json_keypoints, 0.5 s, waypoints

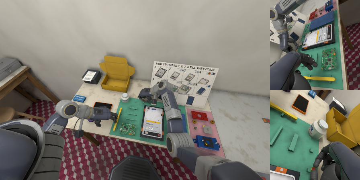R 544 25 30, 0 0 -100, 26 96 0, 0, tips 18 34 106, 19 56 108, 7 43 69, -10 40 61, -21 40 56. L 300 210 121, 0 -1 -100, -50 87 -1, 71, tips 15 -4 124, 24 -89 126, 6 -90 125, -10 -40 66, -22 -39 59. Base. Camera 108 15 697, 62 11 -78, 18 -98 0
{"right": {"points": [544.4, 24.8, 149.8, 541.7, 14.7, 29.8, 547.1, 34.4, 29.8], "thumb": [17.7, 34.4, 106.4], "index": [19.0, 56.0, 108.1], "middle": [6.6, 43.5, 68.7], "ring": [-9.9, 40.1, 61.2], "little": [-20.8, 39.5, 55.6]}, "left": {"points": [300.8, 210.8, 241.2, 277.9, 249.3, 121.0, 322.9, 170.4, 121.5], "thumb": [14.7, -3.8, 124.3], "index": [23.8, -89.4, 125.6], "middle": [6.0, -90.0, 125.4], "ring": [-9.9, -40.0, 65.7], "little": [-21.6, -38.7, 59.5]}, "base": [0.0, 0.0, 0.000]}

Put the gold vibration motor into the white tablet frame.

{"right": {"points": [509.3, -60.2, 152.4, 506.3, -70.1, 32.4, 511.6, -50.8, 32.3], "thumb": [18.2, 38.5, 104.6], "index": [19.5, 52.2, 106.2], "middle": [6.6, 43.5, 66.1], "ring": [-10.0, 40.6, 60.0], "little": [-20.8, 40.2, 53.9]}, "left": {"points": [300.9, 210.6, 241.2, 278.1, 249.2, 121.0, 323.0, 170.3, 121.4], "thumb": [14.6, -4.1, 124.3], "index": [23.8, -89.5, 125.6], "middle": [6.0, -90.2, 125.4], "ring": [-9.9, -40.0, 65.8], "little": [-21.4, -38.8, 59.5]}, "base": [-0.2, -0.1, 0.000]}
